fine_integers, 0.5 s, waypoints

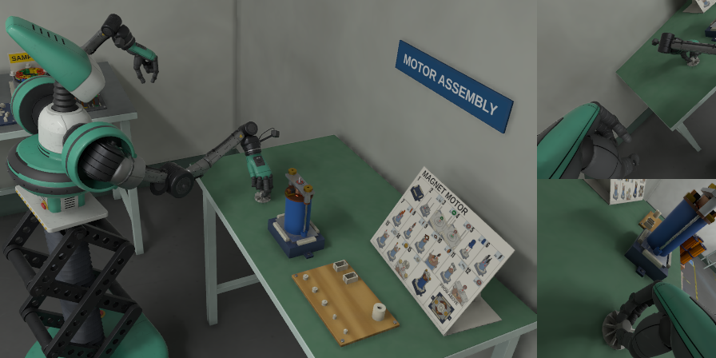R 592 -261 28, 0 0 -100, -21 -98 0, 8, tips 14 37 123, 24 57 124, 5 63 124, -10 40 58, -21 39 53. L 410 183 338, -1 0 -100, -91 42 1, 8, tips 15 -31 124, 15 -63 126, 7 -44 74, -10 -40 66, -22 -39 59. Base. Camera -489 -1546 1161, 55 64 -54, 77 -63 3
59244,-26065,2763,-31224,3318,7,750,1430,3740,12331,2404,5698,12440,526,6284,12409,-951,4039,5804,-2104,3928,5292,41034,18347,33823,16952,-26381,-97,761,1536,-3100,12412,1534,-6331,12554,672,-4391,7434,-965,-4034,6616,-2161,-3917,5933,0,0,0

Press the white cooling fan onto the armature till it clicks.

59273,-26063,3932,-31218,3327,-7,0,1779,5811,11434,2166,4687,12039,523,5289,12013,-1050,4167,5624,-2116,4064,5131,41033,18324,33827,16953,-26381,-99,732,1539,-3127,12418,1485,-6242,12498,670,-4386,7427,-964,-4028,6614,-2122,-3890,5872,7,-2,0
